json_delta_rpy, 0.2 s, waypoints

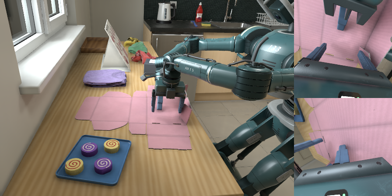R 530 3 16, 9 61 -79, 4 -79 -61, 0. L 509 71 44, 3 -10 -99, -100 0 -4, 100. Base. Camera 646 887 488, -6 -90 -43, -100 5 4

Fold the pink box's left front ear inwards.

{"right": {"position": {"x": -4.0, "y": -0.4, "z": -14.8}, "rotation": {"roll": -1.2, "pitch": 0.9, "yaw": 0.4}}, "left": {"position": {"x": 32.8, "y": -9.0, "z": 1.7}, "rotation": {"roll": -0.1, "pitch": 0.2, "yaw": 0.0}}, "base": {"forward": 0.0, "left": -0.1, "turn_left": 0.0}}
